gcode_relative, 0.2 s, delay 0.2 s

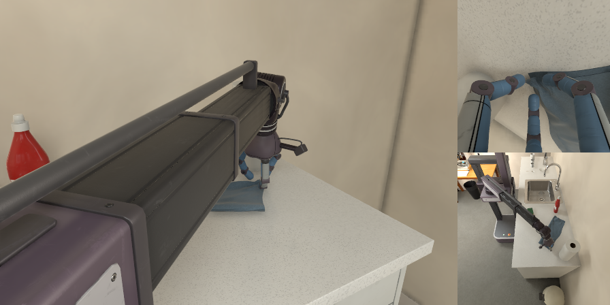R 735 636 939, 17 28 -95, -97 -11 -21, 30, tips 0 -23 146, 20 11 147, -20 11 147. Camera 250 -27 1330, 48 80 -37, 86 -51 1

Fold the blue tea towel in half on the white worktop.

G91 G1 X0.0 Y0.0 Z15.7 A0.0 B0.0 C0.0 S29.7
